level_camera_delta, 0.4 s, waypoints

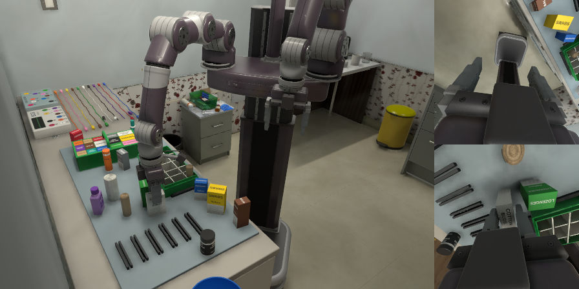R -182 636 767, 0 100 0, -38 0 93, 36. L 208 419 824, 0 100 0, -96 0 28, 94. Base. Camera 718, 1 50 86, 100 -2 0

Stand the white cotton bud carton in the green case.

R500500500500500500493 L500500500500500500500 B500500500
